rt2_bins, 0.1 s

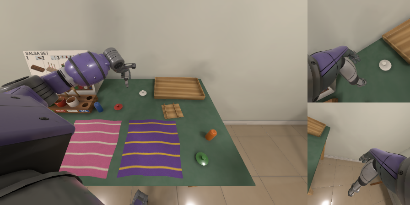R 458 -440 313, 0 0 -100, 100 0 0, 96, tips 15 -12 123, 21 106 124, 4 106 125, -13 107 122. L 536 439 137, 0 0 -100, -84 -54 0, 64, tips 15 -7 124, 24 -86 126, 7 -86 125, -10 -41 66. Base. Head 28 48. Camera 137 37 537, 59 31 -74, 47 -88 0

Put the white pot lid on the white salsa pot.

0 128 128 128 128 128 128 0 128 128 128 128 128 128 128 128 128 128 128 128 141 116 124 128 128 120 86 128 128 128 128 128 128 128 128 128 128 128 128 128 128 128 128 128
